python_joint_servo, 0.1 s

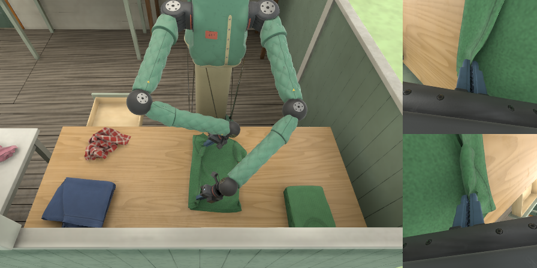R joints 79 19 -117 107 76 -104 99, 578 -73 859, -5 -64 -77, -5 -76 64, 3. L joints 68 16 -90 63 109 -50 -152, 902 -119 855, -5 -65 -76, 5 76 -65, 3. Torso joints 814. Base. Camera 1387 -121 2116, -57 1 -82, 2 100 1
right.servo_j([1.387, 0.329, -2.045, 1.864, 1.318, -1.818, 1.720])
right.gripper.move(0.003)
left.servo_j([1.179, 0.280, -1.565, 1.103, 1.903, -0.871, -2.661])
left.gripper.move(0.003)
torso.move(0.814)
base.move(0.000, 0.000, 0.000)

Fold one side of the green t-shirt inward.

right.servo_j([1.394, 0.313, -2.060, 1.855, 1.332, -1.821, 1.727])
right.gripper.move(0.002)
left.servo_j([1.169, 0.284, -1.552, 1.099, 1.916, -0.870, -2.682])
left.gripper.move(0.001)
